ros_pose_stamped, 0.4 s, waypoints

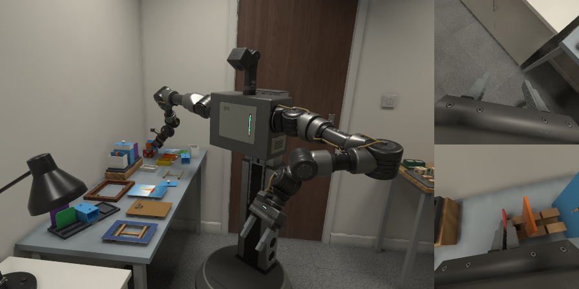R 81 -837 797, 44 -52 -73, -77 -64 -1, 4. L 490 376 885, 55 -15 -82, -27 -96 0, 67. Base. Camera 1102 795 1397, -70 -66 -28, -69 72 3
right_pose: {position: {x: 0.0811, y: -0.8372, z: 0.7970}, orientation: {x: 0.842, y: -0.396, z: 0.333, w: 0.151}}
right_gripper: {position: 0.0036}
left_pose: {position: {x: 0.4897, y: 0.3761, z: 0.8853}, orientation: {x: 0.945, y: -0.127, z: 0.298, w: 0.041}}
left_gripper: {position: 0.0668}
base: {forward: 0.0000, left: 0.0000, turn_left: 0.000}

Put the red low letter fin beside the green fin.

right_pose: {position: {x: 0.0811, y: -0.8372, z: 0.8190}, orientation: {x: 0.844, y: -0.393, z: 0.334, w: 0.150}}
right_gripper: {position: 0.0000}
left_pose: {position: {x: 0.4899, y: 0.3765, z: 0.8852}, orientation: {x: 0.945, y: -0.128, z: 0.297, w: 0.041}}
